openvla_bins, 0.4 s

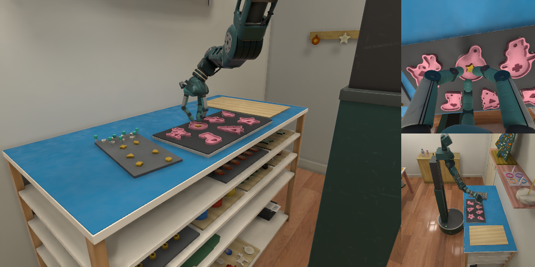R -16 -66 985, 0 94 34, 98 -7 20, 22, tips 0 -19 152, 17 10 152, -17 10 152. Base. Camera 1115, -1 -94 -34

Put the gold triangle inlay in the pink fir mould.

95 138 85 128 72 108 37 128 128 130 129 129 130 127 128 130 128 128 128
